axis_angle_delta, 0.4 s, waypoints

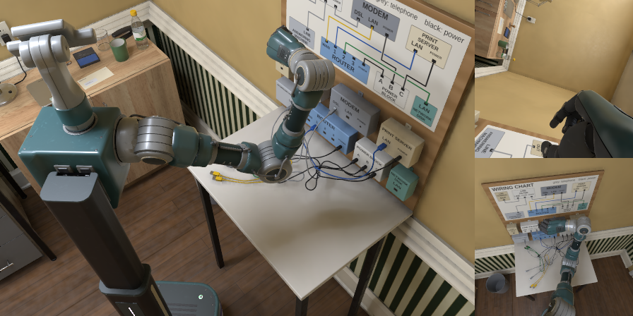R 354 -486 561, 93 -22 -31, 28 95 17, 12, tips 15 28 124, 15 67 126, 6 43 75, -10 40 67, -21 39 59. Base. Camera -626 -485 1248, 64 11 -76, 8 -99 -8

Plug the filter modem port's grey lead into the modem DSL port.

position: 0.9 3.8 -3.7; rotation: -0.70 0.71 -0.01 39.0; gripper: 1.1; thumb: 0.0 0.0 0.0; index: -0.1 0.0 0.0; middle: 0.0 0.0 0.0; ring: 0.0 0.0 0.0; little: 0.0 0.0 -0.1
base: 0.0 0.0 0.0
